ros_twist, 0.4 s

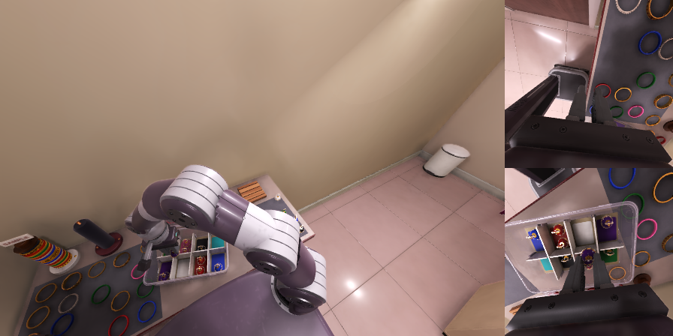R 350 124 979, 0 -2 -100, 28 96 -2, 19. L 181 399 989, -1 -1 -100, 100 0 -1, 16. Base. Camera 15 -33 1617, 64 -32 -70, -44 -90 0

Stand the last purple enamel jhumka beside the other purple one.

right_twist: {linear: {x: 0.015, y: 0.111, z: -0.001}, angular: {x: 0.01, y: 0.02, z: -0.03}}
right_gripper: {position: 0.000}
left_twist: {linear: {x: 0.000, y: 0.000, z: 0.000}, angular: {x: 0.00, y: 0.00, z: 0.00}}
left_gripper: {position: 0.016}
cmd_vel: {linear: {x: 0.000, y: 0.000}, angular: {z: 0.000}}
